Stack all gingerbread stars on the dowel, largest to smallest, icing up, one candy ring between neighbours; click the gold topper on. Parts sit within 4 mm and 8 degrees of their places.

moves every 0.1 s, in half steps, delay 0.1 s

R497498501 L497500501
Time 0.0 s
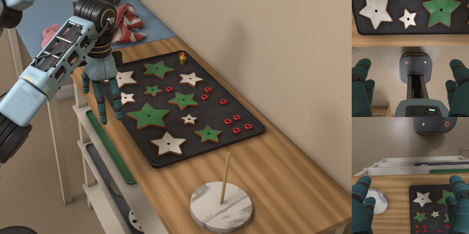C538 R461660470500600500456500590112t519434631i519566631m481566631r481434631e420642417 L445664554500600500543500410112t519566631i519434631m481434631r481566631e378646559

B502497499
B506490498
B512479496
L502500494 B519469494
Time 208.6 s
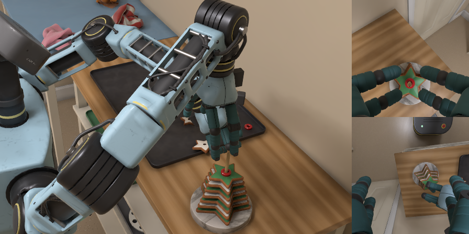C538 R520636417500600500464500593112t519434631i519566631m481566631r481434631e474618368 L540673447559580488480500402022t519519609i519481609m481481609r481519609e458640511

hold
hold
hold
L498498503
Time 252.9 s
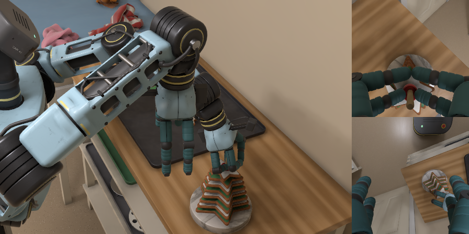C538 R503636406500600500489500599112t519434631i519566631m481566631r481434631e445618371 L542688446544589486470500405000t519509606i519493605m481486609r481513609e470646514

L407458553502488496500t500517505i500481506m500488502r500513502
L403480584502478496500t500514503m500486503r500514503
L416504610502470494500
L434524629505464493500
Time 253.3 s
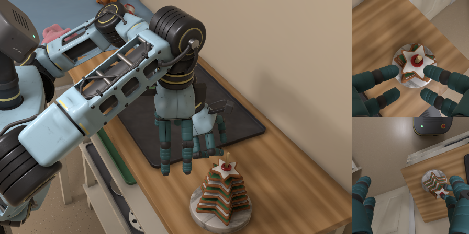C538 R502636406500600500489500599112t519434631i519566631m481566631r481434631e445618371 L529683455548587489476501403032t519525611i519476611m481476611r481523611e465637525

L447534640505460493500i500498500m500498500r500502500
L452538643505456493500
L454538645506454492500e451486582
L455540646506452492500
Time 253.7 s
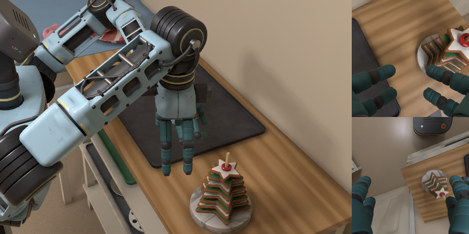C538 R502636407500600500489500599112t519434631i519566631m481566631r481434631e445618371 L521688476553585502497504400037t519527611i519474611m481473611r481526611e459633542

L455540646506450490500
L456540644506450490500
L457538642506450490500
L458538640506448490500e456510560
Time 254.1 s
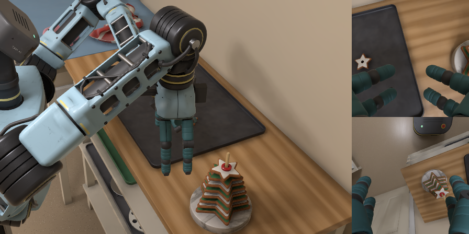C538 R502636407500600500489500599112t519434631i519566631m481566631r481434631e445618371 L515694499556581518523505403037t519527611i519474611m481473611r481526611e451632554

L456538640506448490500e456514555
L456538640506448490500e458522556
L456538640506450490500e462548567
L458538640506450490500e463570575
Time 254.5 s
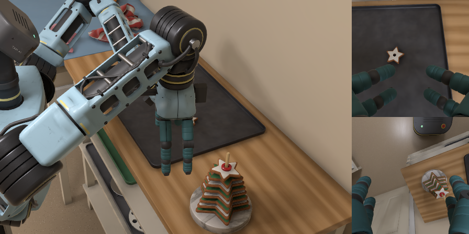C538 R502636407500600500489500599112t519434631i519566631m481566631r481434631e445618371 L509700522553577535549505413037t519527611i519474611m481473611r481526611e443634564

L458540640506450490500e461590579
L457542642506450490500e453592574
L455542642508450490500e443586565
L455540642508452490500e435588558
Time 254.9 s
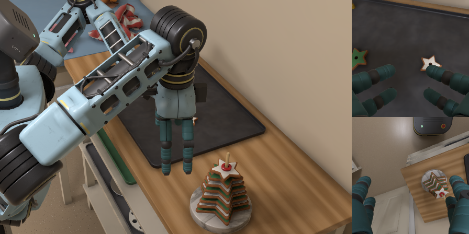C538 R502636407500600500489500599112t519434631i519566631m481566631r481434631e445618371 L502706544546573549570504429037t519527611i519474611m481473611r481526611e436647577

L455540642508454490500e428592550
L455540642506456490500e420592543
L456540640506458490500e417586533
L460536624506466492500e422572522
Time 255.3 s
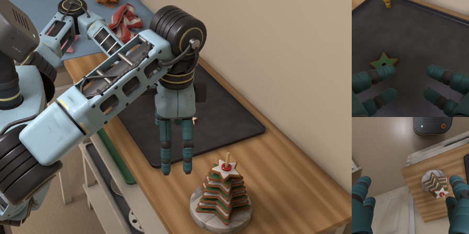C538 R502636407500600500489500599112t519434631i519566631m481566631r481434631e445618371 L496712566537570561585501447037t519527611i519474611m481473611r481526611e425661586

L467528603507474494500
L476518568
hold
L492504514
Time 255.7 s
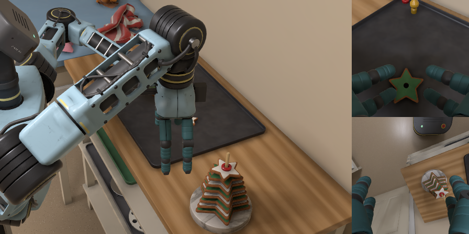C538 R502636407500600500489500599112t519434631i519566631m481566631r481434631e445618371 L491717582530567567591500459037t519527611i519474611m481473611r481526611e413671589

hold
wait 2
L498498499
hold
L499498497
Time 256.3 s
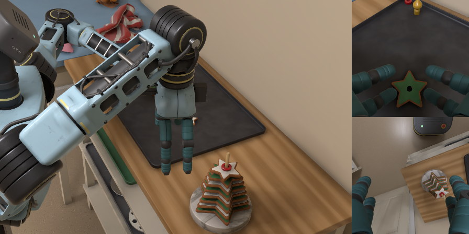C538 R502636407500600500489500599112t519434631i519566631m481566631r481434631e446618371 L490717583530567568592500460037t519527611i519474611m481473611r481526611e412672589

L500498496
hold
hold
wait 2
L496516500500498500500
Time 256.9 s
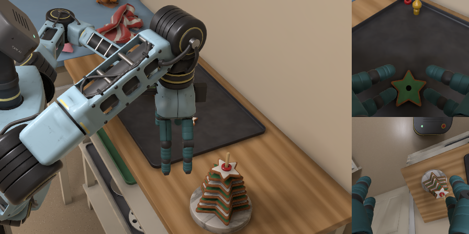C538 R502636407500600500489500599112t519434631i519566631m481566631r481434631e446618371 L491717582530567568592500460037t519527611i519474611m481473611r481526611e412671589

L494532500
L494542500
L496538500
L496526498
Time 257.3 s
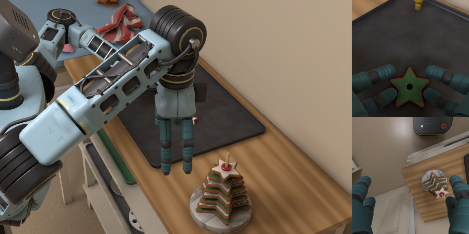C538 R502636407500600500489500599112t519434631i519566631m481566631r481434631e446618371 L490722582529567569592500461037t519527611i519474611m481473611r481526611e413672589

hold
L498504499
L498502499
hold
hold
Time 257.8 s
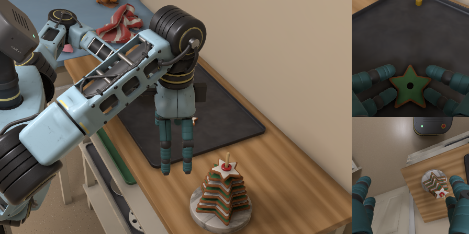C538 R502636407500600500489500599112t519434631i519566631m481566631r481434631e445618371 L490724582529567569592500461037t519527611i519474611m481473611r481527611e413672589

L499502502t500490498i500509498
hold
Li500509498
Lt500500499i500502498m500501499r500499499
Lt500500498i500502497m500504498r500496498
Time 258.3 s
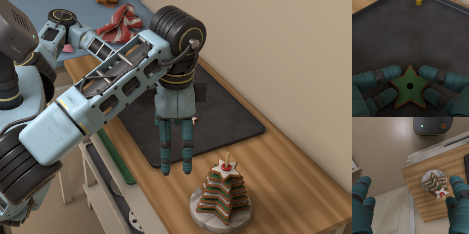C538 R502636407500600500489500599112t519434631i519566631m481566631r481434631e446618371 L490724583529567568592500461019t519518609i519482609m481474611r481526611e413672589

Lt500498498i500504497m500508497r500492497
Lt500496497i500505496m500509496r500491496
Lm500508497
Lt500499499i500502499
hold
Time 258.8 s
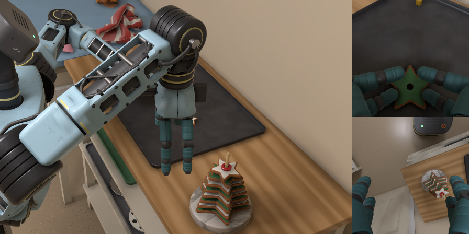C538 R502636407500600500489500599112t519434631i519566631m481566631r481434631e446618371 L490724583529567568592500461013t519515606i519486605m481475610r481525610e413672589

L498498499
L498482499
L499458497
L509434473500508500500
L519418443500516500500
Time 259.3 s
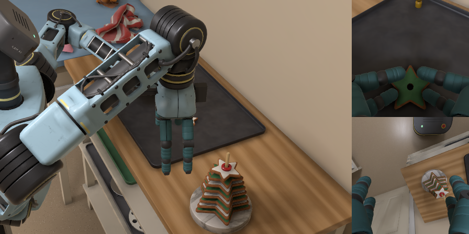C538 R502636407500600500489500599112t519434631i519566631m481566631r481434631e446618371 L490721583529567568592500461013t519515607i519487605m481475610r481525610e413672589

L532420407500526500500
L541428385500532500500
L546438372500538500500
L546444366500542500500
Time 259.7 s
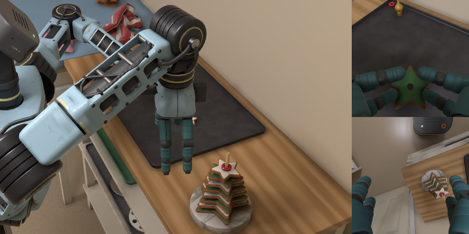C538 R502636407500600500489500599112t519434631i519566631m481566631r481434631e445618371 L495709569538567564586500449013t519515607i519487605m481475610r481525610e419667588

L547444364500544500500
L548444362500546500500
L548444362500548500500
L548446362498548499500
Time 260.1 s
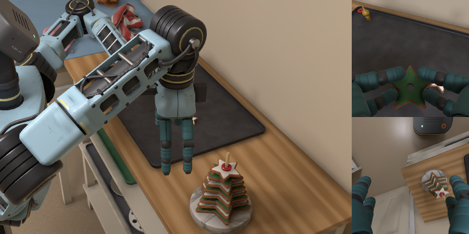C538 R502636407500600500489500599112t519434631i519566631m481566631r481434631e445618371 L504700547552567553571501430013t519515607i519487605m481475610r481525610e432659583

L548446362498550499500e562448448
L548446362498550499500
L546444361498552499500
L546444361498552499500
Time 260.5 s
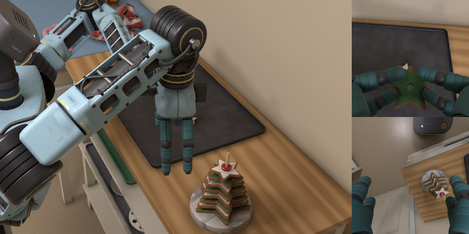C538 R502636407500600500489500599112t519434631i519566631m481566631r481434631e445618371 L512692526564567538551501414013t519515607i519487605m481475610r481525610e443651575

L548444362498552499500
L548444362499550497500
L548444362499550497500
L548444362499550497500e542476433
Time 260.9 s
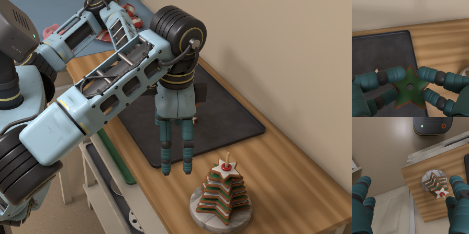C538 R502636407500600500489500599112t519434631i519566631m481566631r481434631e445618371 L520683504571567520526501404013t519515607i519487605m481475610r481525610e452645565

L548446362498550499500
L548446362498550499500
L549454360496548498500
L549464358497546497500
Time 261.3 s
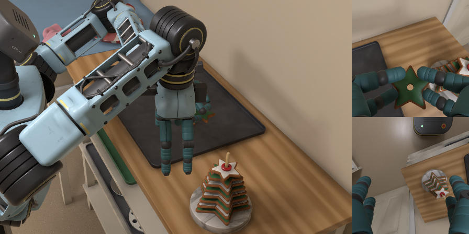C538 R502636407500600500489500599112t519434631i519566631m481566631r481434631e445618371 L526676484573568503504501400013t519515607i519487605m481475610r481525610e459642554

L550478356497542497500
L549492358499540497500
L545500374499534497500
L537504394497526497500
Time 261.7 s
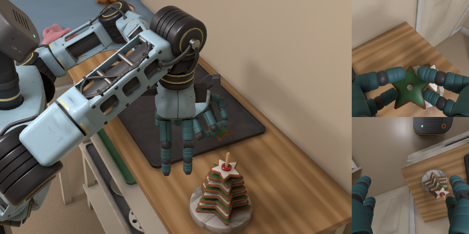C538 R502636407500600500489500599112t519434631i519566631m481566631r481434631e445618371 L535672458572568485478501402013t519515607i519487605m481475610r481525610e466642539

L524504430
L513502462
hold
hold
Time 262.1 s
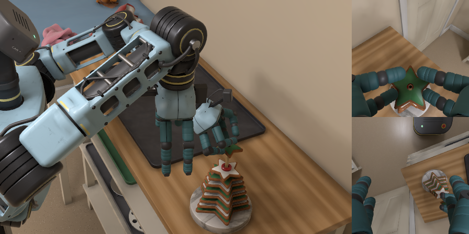C538 R502636406500600500489500599112t519434631i519566631m481566631r481434631e445618371 L539673447571567478470500405013t519515607i519487605m481475610r481525610e469644529

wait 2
L497498501
hold
L497498503
L496498505
hold
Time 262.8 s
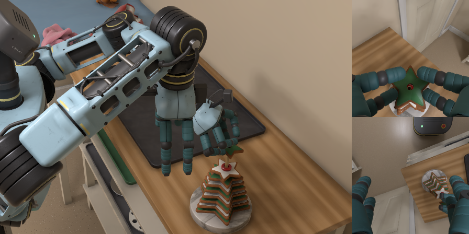C538 R502636406500600500489500599112t519434631i519566631m481566631r481434631e445618371 L540673447571567477470500405013t519515607i519487605m481475610r481525610e469645529

hold
hold
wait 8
L497498503500500494500
L497500503497500481500
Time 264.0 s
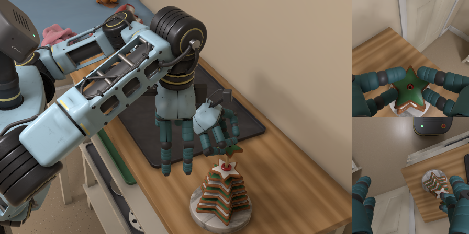C538 R502636406500600500489500599112t519434631i519566631m481566631r481434631e445618371 L539673447571567477470500405013t519515607i519487605m481475610r481525610e469645529

L494502504496500468500e493494523
L492504503494500463500
L492506503495502465500
L492508503494502472500
